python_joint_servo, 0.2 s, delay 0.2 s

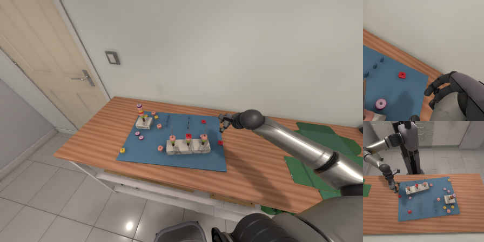R joints 131 91 51 121 65 60 -104, 479 -301 182, 17 33 -93, 85 -52 -3, 23, tips 14 15 90, 14 64 91, 6 36 62, -8 34 55. Torso joints 821. Base. Camera 129 -21 636, 68 -16 -72, -23 -97 0
arm.servo_j([2.286, 1.596, 0.898, 2.118, 1.134, 1.042, -1.819])
arm.gripper.move(0.023)
arm.move_thumb(0.014, 0.015, 0.090)
arm.move_index(0.014, 0.064, 0.091)
arm.move_middle(0.006, 0.036, 0.062)
arm.move_ring(-0.008, 0.034, 0.055)
torso.move(0.821)
base.move(0.000, 0.000, 0.000)

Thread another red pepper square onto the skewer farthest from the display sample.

arm.servo_j([2.144, 1.640, 0.705, 1.992, 0.870, 0.732, -1.715])
